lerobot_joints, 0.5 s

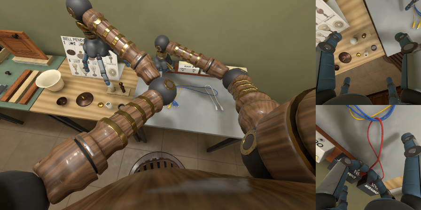R joints 37 60 -83 92 48 -92 -23, 765 -164 79, 20 -6 -98, 30 96 0, 2, tips 0 -11 163, 125 0 172, -1 11 164, -125 0 173. L joints -54 69 69 108 -74 -116 44, 657 166 287, 0 0 -100, 0 -100 0, 195, tips 0 110 179, 110 0 179, 0 -110 179, -110 0 179. Torso joints 424. Base. Camera 102 -14 799, 47 -8 -88, -18 -98 0
{"right_j1.pos": 37.2, "right_j2.pos": 59.7, "right_j3.pos": -83.1, "right_j4.pos": 92.0, "right_j5.pos": 48.1, "right_j6.pos": -92.2, "right_j7.pos": -22.7, "right_grip.pos": 1, "right_thumb_x.pos": 0.0, "right_thumb_y.pos": -10.5, "right_thumb_z.pos": 163.1, "right_index_x.pos": 124.7, "right_index_y.pos": 0.0, "right_index_z.pos": 172.4, "right_middle_x.pos": -0.5, "right_middle_y.pos": 11.2, "right_middle_z.pos": 163.7, "right_ring_x.pos": -124.7, "right_ring_y.pos": 0.0, "right_ring_z.pos": 172.8, "left_j1.pos": -53.8, "left_j2.pos": 68.8, "left_j3.pos": 68.6, "left_j4.pos": 107.6, "left_j5.pos": -74.3, "left_j6.pos": -115.5, "left_j7.pos": 43.9, "left_grip.pos": 100, "left_thumb_x.pos": 0.0, "left_thumb_y.pos": 109.8, "left_thumb_z.pos": 178.8, "left_index_x.pos": 109.7, "left_index_y.pos": 0.0, "left_index_z.pos": 178.8, "left_middle_x.pos": 0.0, "left_middle_y.pos": -109.7, "left_middle_z.pos": 178.8, "left_ring_x.pos": -109.8, "left_ring_y.pos": 0.0, "left_ring_z.pos": 178.8, "t1.pos": 423.6, "forward.pos": 0.0, "left.pos": 0.0, "turn_left.pos": 0.0}

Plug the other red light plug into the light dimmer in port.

{"right_j1.pos": 36.4, "right_j2.pos": 58.5, "right_j3.pos": -83.6, "right_j4.pos": 88.9, "right_j5.pos": 45.8, "right_j6.pos": -89.5, "right_j7.pos": -22.7, "right_grip.pos": 0, "right_thumb_x.pos": 0.0, "right_thumb_y.pos": -6.9, "right_thumb_z.pos": 160.5, "right_index_x.pos": 124.7, "right_index_y.pos": 0.0, "right_index_z.pos": 172.5, "right_middle_x.pos": -0.5, "right_middle_y.pos": 6.1, "right_middle_z.pos": 159.7, "right_ring_x.pos": -125.1, "right_ring_y.pos": 0.0, "right_ring_z.pos": 172.6, "left_j1.pos": -53.8, "left_j2.pos": 68.8, "left_j3.pos": 68.6, "left_j4.pos": 107.6, "left_j5.pos": -74.3, "left_j6.pos": -115.6, "left_j7.pos": 43.9, "left_grip.pos": 100, "left_thumb_x.pos": 0.0, "left_thumb_y.pos": 109.8, "left_thumb_z.pos": 178.8, "left_index_x.pos": 109.7, "left_index_y.pos": 0.0, "left_index_z.pos": 178.8, "left_middle_x.pos": 0.0, "left_middle_y.pos": -109.7, "left_middle_z.pos": 178.8, "left_ring_x.pos": -109.8, "left_ring_y.pos": 0.0, "left_ring_z.pos": 178.8, "t1.pos": 423.6, "forward.pos": 0.0, "left.pos": 0.0, "turn_left.pos": 0.0}
